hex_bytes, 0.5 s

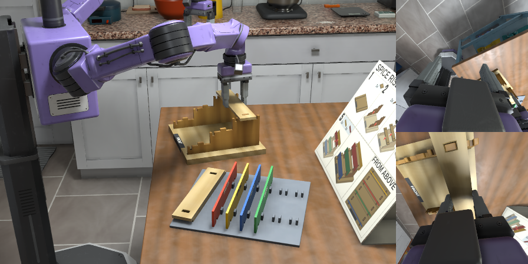R 101 564 1458, 1 100 0, 97 -1 25, 48. L -6 448 1863, 0 100 0, 78 0 -63, 94. Base. Camera 689, -1 41 91, 100 2 0

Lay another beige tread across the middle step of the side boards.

7FE8057E88067F97E950F800800800800800800000800800800
